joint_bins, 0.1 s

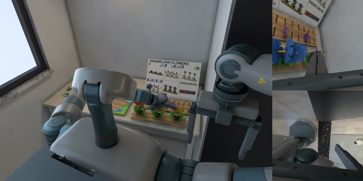R joints 6 122 59 140 -21 95 -109, 185 -277 421, 0 0 -100, 0 -100 0, 128. L joints 86 32 -97 118 -149 54 131, 671 -24 143, 65 -50 -57, 10 -70 71, 3. Torso joints 612. Base. Camera -216 -247 845, 74 40 -54, 44 -89 -5

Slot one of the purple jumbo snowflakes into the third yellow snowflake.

128 128 128 128 128 128 128 255 128 128 128 128 128 128 128 1 128 128 128 128
